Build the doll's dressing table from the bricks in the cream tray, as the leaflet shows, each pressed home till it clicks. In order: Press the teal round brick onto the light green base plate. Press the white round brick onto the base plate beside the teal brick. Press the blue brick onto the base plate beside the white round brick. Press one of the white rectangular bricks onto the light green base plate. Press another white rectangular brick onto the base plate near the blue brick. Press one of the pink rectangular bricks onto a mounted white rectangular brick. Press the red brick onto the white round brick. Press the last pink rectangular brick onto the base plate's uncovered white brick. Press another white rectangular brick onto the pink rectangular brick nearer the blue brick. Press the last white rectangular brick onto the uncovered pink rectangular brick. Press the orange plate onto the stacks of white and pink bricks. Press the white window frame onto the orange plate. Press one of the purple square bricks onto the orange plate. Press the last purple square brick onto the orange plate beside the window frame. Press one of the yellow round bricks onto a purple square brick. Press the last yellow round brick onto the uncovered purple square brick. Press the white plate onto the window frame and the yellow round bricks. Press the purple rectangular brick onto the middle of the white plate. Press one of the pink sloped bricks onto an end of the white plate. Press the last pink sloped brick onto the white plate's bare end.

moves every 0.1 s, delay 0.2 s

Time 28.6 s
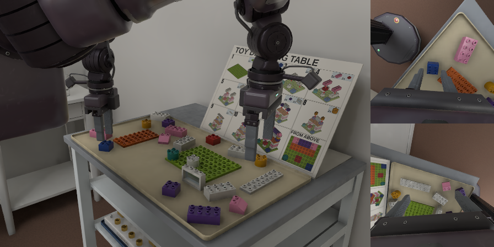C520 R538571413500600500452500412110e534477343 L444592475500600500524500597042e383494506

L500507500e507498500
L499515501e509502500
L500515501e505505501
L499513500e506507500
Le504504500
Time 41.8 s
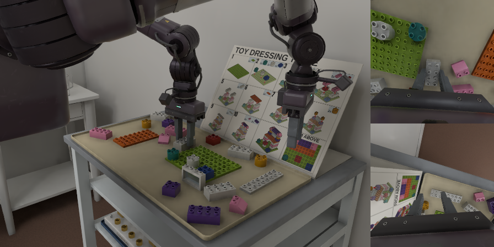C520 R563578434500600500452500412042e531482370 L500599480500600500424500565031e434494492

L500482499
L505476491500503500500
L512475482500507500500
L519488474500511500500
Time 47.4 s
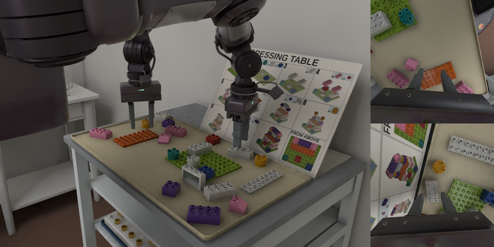C520 R538592465500600500452500412042e517495397 L466588486500600500404500473042e403492505

L451502519500462500500
L454502517500464501500
L463503514500471501500
R500500498 L475506509500481500500
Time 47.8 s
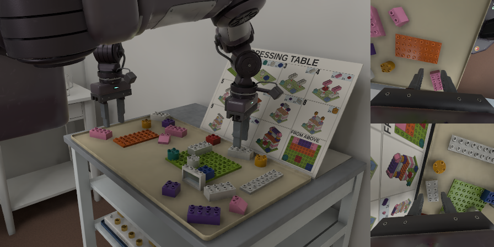C520 R538591465500600500452500412042e517495397 L444589494501600500435500424042e378496506

L487507505501490500500
L495503501501496501500
L499500499500499501500
hold
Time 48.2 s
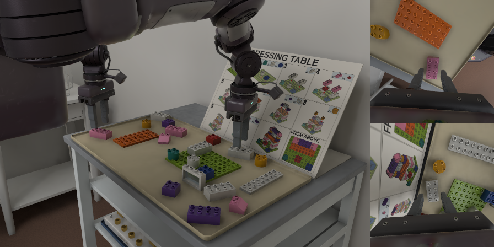C520 R538592465500600500452500412042e517496397 L434592498500600500457500410042e365499503

hold
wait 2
R501499497
R501499496 L501498498
hold
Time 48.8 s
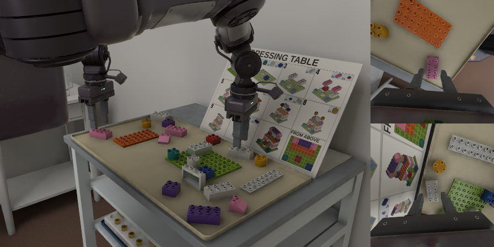C520 R538592465500600500452500412042e517496397 L434592498500600500457500410042e365499503

L500499499
hold
R499501498
R500507498
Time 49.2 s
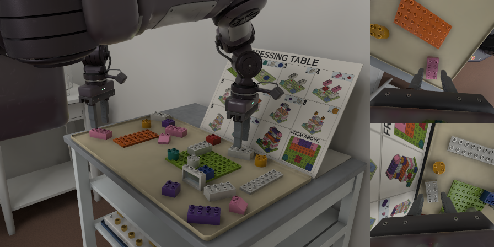C520 R538592465500600500452500412042e518495396 L435592498500600500457500410042e365499503

R500514498
R500516498
R500513498
R499507498
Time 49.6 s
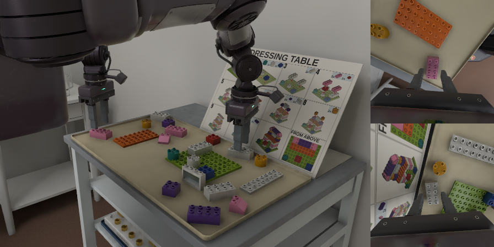C520 R538595465500600500452500412042e517498397 L434592498500600500457500410042e365499503

hold
hold
hold
R500499498500500500460
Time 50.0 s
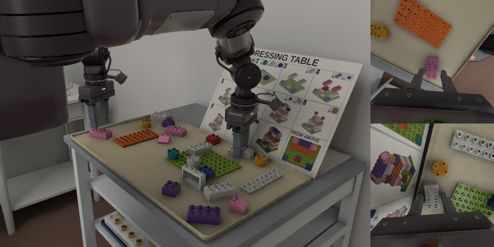C520 R538599465500600500452500412042e517500398 L434592498500600500457500410042e365499503

R500499498500500500460
R500499498500500500460
hold
R499499498500500500469
hold
R499497498500499500500
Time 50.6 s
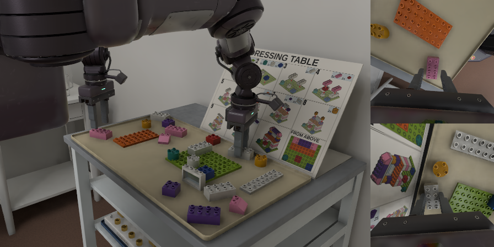C520 R538599465500600500452500412031e517500398 L434592498500600500457500410042e365499503

R498488496500496500500
R496479493500490500500
R490480486500476500500e508474488
R485486480500463500500 Le502497501
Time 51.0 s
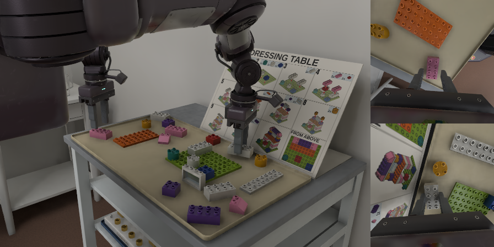C520 R538595464500600500456500410031e517498397 L434592498500600500457500410042e365499503

R482493476500457500500
R482498477500457501500e510490483
R483501478500459501500e509496485
R485501480500461500500e507495487
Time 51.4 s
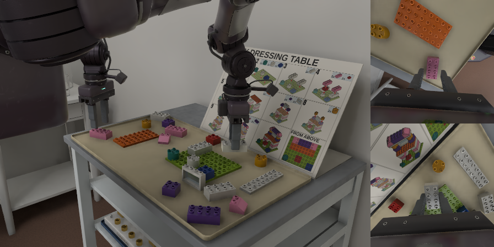C520 R531590456501600500511500401031e522486390 L434592498500600500457500410042e365498503

R488504485500470500500e505500492
R492508490500481500500e503505497
R496508494500491500500
R498505497
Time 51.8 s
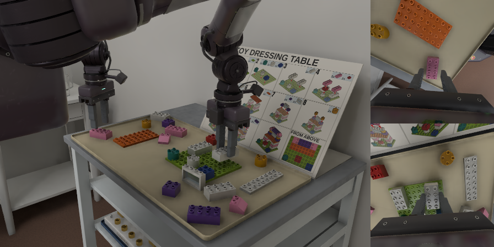C520 R526592449500600500558500418031e525484383 L434592498500600500457500410042e365499503

hold
hold
hold
R501502499 L500507498
R501504500 L500515499
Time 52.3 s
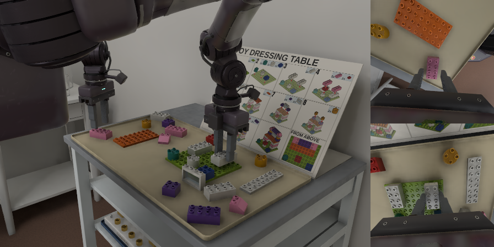C520 R525594448500600500562500421031e526486383 L434592498500600500457500410042e365499503

R500505500 L500516500
R500503499 L499512499
R500502498 L499506498
R500502498
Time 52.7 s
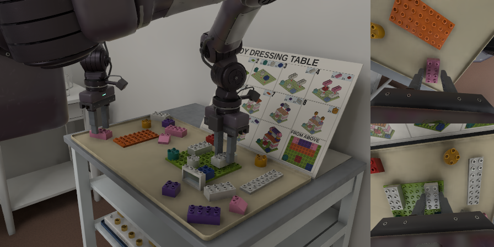C520 R525596448500600500562500421031e526487384 L434597498500600500457500410042e367500503

R500503498 L500499499
R500505498
R500507498
R500509498
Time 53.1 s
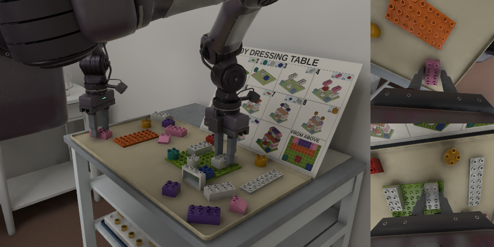C520 R525596448500600500562500421031e526487384 L434599498500600500457500410042e367500503

R500511498
R500512498
R500512498
R500509498
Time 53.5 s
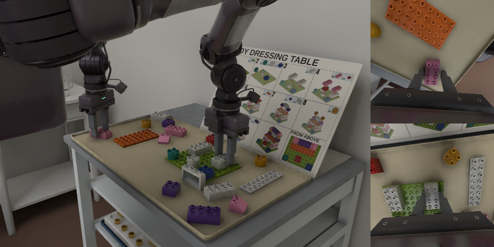C520 R525596448500600500562500421031e526488384 L434599498500600500457500410042e367500503

R500505498
R500501498
hold
hold
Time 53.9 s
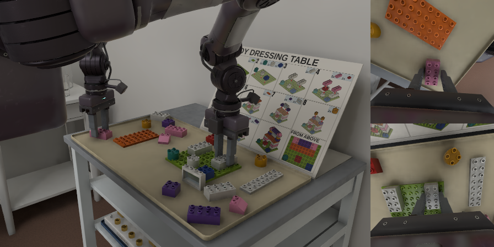C520 R525597448500600500562500421031e526488384 L434599498500600500457500410042e367500503

hold
hold
R499500498500500500515 L500499499500500500460
R499500498500500500511 L500500499500500500460
L500499499500500500460
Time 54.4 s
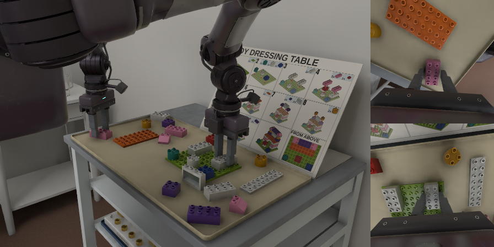C520 R525597448500600500562500421031e526488384 L434599498500600500457500410042e367500503

Le503497500
L500499498500500500462
R500500499
R500498499 L500498499
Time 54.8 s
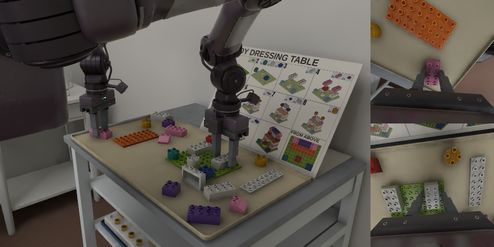C520 R525597448500600500562500421046e526488384 L434599498500600500457500410031e367500503

R500489499 L501488498501499500500
R500478496 L506477496501497500500
R501470485500503500500 L523478489500490500500
R502468473500505500500 L542484481500482500500
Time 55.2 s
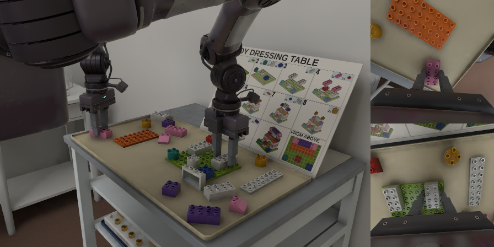C520 R525596448500600500562500421042e526487384 L435597498500600500458500409031e367499503

R505475460500508501500 L553491476500478500500e561493509
R506483449500510501500e512486455 L556494475500477500500e563494504
R504487445500511500500 L556495475500477500500e565491498
R503487446500511500500 L554495475500477499500e564486491
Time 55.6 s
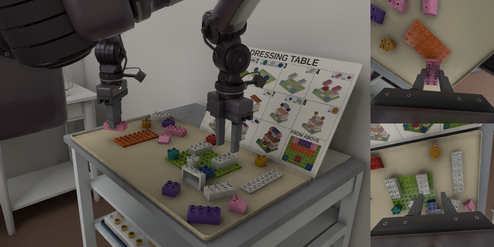C520 R526583438500600500556500417042e530479371 L451590492500600500480500402031e383496507

R503488449499511500500 L554495477500477499500e560487486
R503490454499510500500 L554495477500476499500e557496482
R502495465499507500500 L555496476500476499500e556499477
R501501478500504500500 L554496476500477499500e552497473
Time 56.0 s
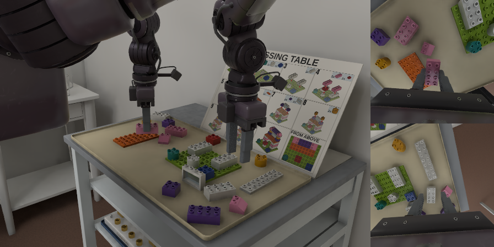C520 R528578415500600500541500409042e533475348 L475588481500600500515500401031e411491504

R500502490500502500500 L552495478500478499500e548499470
L547496480500480500500
L533503486500485500500
L519509492500491499500
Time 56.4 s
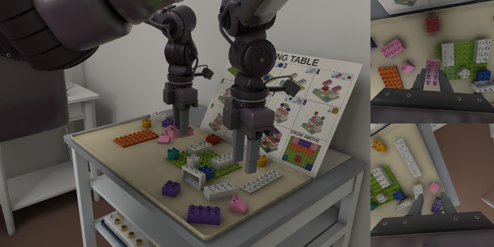C520 R529577404500600501534501406042e533476336 L500586471500600500549500413031e434490492

R498499500 L508507497
L501504499500499499500
hold
L498500500
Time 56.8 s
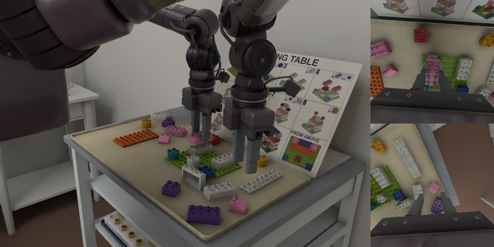C520 R529577404500600500534500406042e533476337 L511589467500600500562500421031e443494485

hold
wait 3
R498499501 L497500501
R498500502 L497500502
hold
